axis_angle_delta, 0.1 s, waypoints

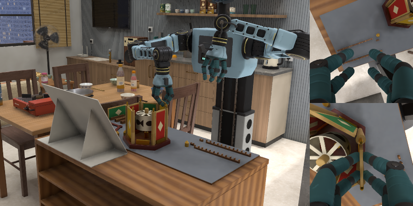R 438 -51 190, -2 2 -100, -89 45 3, 0, tips 18 -7 130, 19 7 131, -19 7 131, -19 -7 130. L 409 187 333, 16 -6 -98, -35 -94 0, 24, tips 19 20 131, 19 -20 131, -19 -20 131, -19 20 131. Base. Camera 1582 962 590, -71 -66 -25, -68 73 2

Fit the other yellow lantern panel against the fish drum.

right position: 0.0 0.0 -1.7; thumb: 0.0 2.3 -1.4; index: 0.0 -3.6 -2.7; middle: 0.0 -3.4 -2.4; ring: 0.0 3.1 -2.2
left position: 0.0 0.0 0.0; rotation: -0.22 -0.71 -0.67 0.5; gripper: 2.4; thumb: 0.0 -0.1 0.0; index: 0.0 0.1 0.0; middle: 0.0 0.1 0.0; ring: 0.0 0.0 0.0
base: 0.0 0.0 0.0
